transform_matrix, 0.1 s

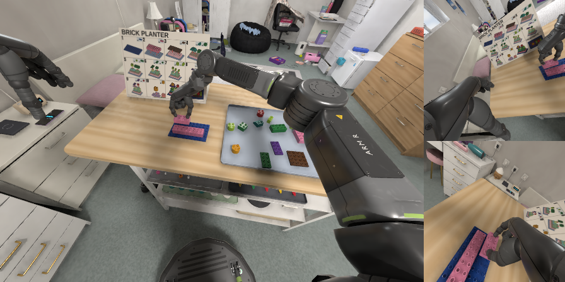R 624 -4 69, -10 3 -99, 35 94 -1, 17, tips 15 30 125, 15 80 125, 7 45 65, -10 42 58, -21 41 53. L 497 261 262, 0 -1 -100, -100 0 0, 96, tips 15 12 123, 21 -106 124, 4 -106 125, -13 -107 122, -28 -104 102. Base. Head -11 40. Camera 166 -16 448, 62 -15 -77, -20 -98 4
right matrix: -0.932 0.347 -0.101 0.624 0.346 0.938 0.030 -0.004 0.105 -0.007 -0.994 0.069; gripper: 0.017; thumb: 0.015 0.030 0.125; index: 0.015 0.080 0.125; middle: 0.007 0.045 0.065; ring: -0.010 0.042 0.058; little: -0.021 0.041 0.053
left matrix: 0.001 -1.000 -0.002 0.497 -1.000 -0.001 -0.006 0.261 0.006 0.002 -1.000 0.262; gripper: 0.096; thumb: 0.015 0.012 0.123; index: 0.021 -0.106 0.124; middle: 0.004 -0.106 0.125; ring: -0.013 -0.107 0.122; little: -0.028 -0.104 0.102
base: 0.000 0.000 0.000
head: -0.201 0.701

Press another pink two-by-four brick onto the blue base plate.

right matrix: -0.929 0.355 -0.101 0.624 0.354 0.935 0.030 -0.005 0.105 -0.008 -0.994 0.069; gripper: 0.002; thumb: 0.015 0.036 0.123; index: 0.015 0.074 0.125; middle: 0.007 0.045 0.064; ring: -0.010 0.042 0.057; little: -0.021 0.041 0.052
left matrix: 0.001 -1.000 -0.001 0.497 -1.000 -0.001 -0.006 0.261 0.006 0.001 -1.000 0.262
head: -0.198 0.701
